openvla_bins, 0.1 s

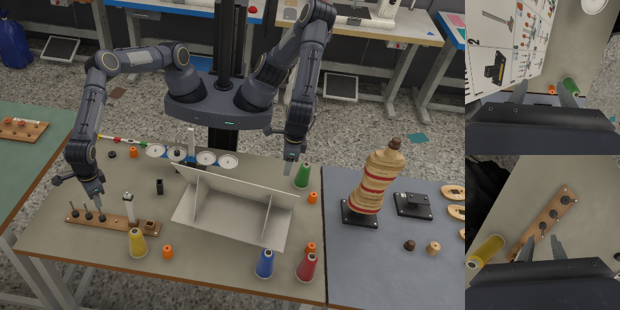R -458 150 1198, -6 71 70, -60 -59 55, 33. L 185 34 1214, -6 71 70, 15 -69 71, 60. Base. Camera 1099, 6 -71 -70

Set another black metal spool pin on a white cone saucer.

128 129 129 128 128 128 77 128 128 128 128 128 128 138 128 128 128
